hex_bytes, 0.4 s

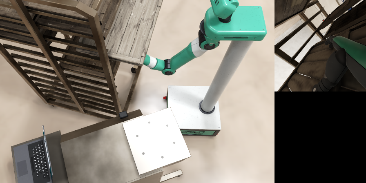R -132 1439 1268, 44 -27 86, -89 2 46, 119, tips 21 -45 129, 30 160 130, 5 160 132. Camera 2758, -3 90 43, 100 4 0

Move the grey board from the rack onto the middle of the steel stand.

82658188380080080000C800800800800800800800800800
